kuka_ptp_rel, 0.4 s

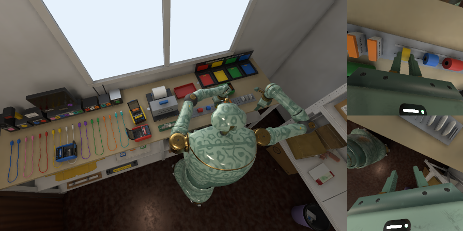R joints 114 86 -87 126 146 -128 36, 371 -392 998, 0 0 -100, 77 -64 0, 44. L joints 100 -16 -100 59 -115 97 58, 483 -141 865, 0 0 -100, -22 97 0, 20. Torso joints 251. Base. Camera -188 318 2043, 45 -7 -89, -8 -100 3

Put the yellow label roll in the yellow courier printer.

L: PTP_REL {A1 1.95, A2 0.18, A3 0.74, A4 0.48, A5 0.81, A6 1.45, A7 -0.55}
L: GRIP(13.7)
